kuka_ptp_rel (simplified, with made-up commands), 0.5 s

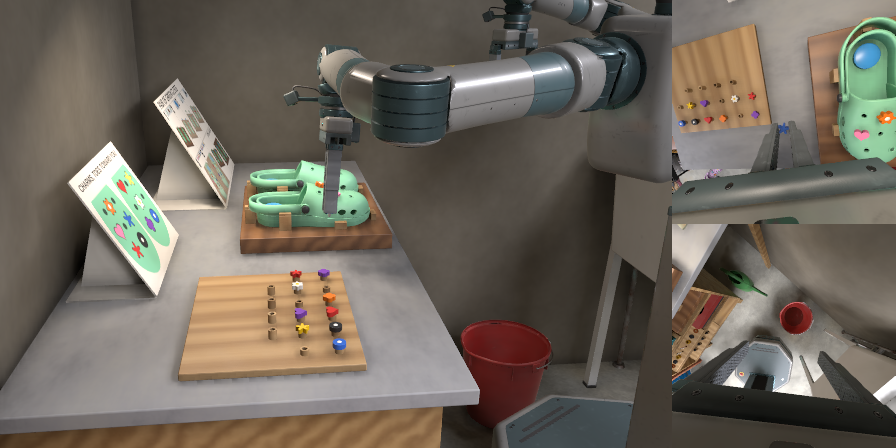R joints 99 33 -78 115 -76 102 -96, 507 -124 248, 0 0 -100, 0 -100 0, 128. L joints 102 97 -99 124 -96 102 -95, 345 590 121, -10 16 -98, 85 -51 -17, 18. Torso joints 652. Base. Camera -581 1276 501, 75 -57 -34, -60 -80 0

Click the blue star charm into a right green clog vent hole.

R: PTP_REL {A1 -0.03, A2 0.01, A3 -0.02, A4 0.20, A5 -0.05, A6 -0.06, A7 0.17}
L: PTP_REL {A1 1.77, A2 -20.63, A3 -3.41, A4 -6.17, A5 3.41, A6 4.97, A7 13.78}
L: GRIP(0.0)
SET_torso({t1 1.0})
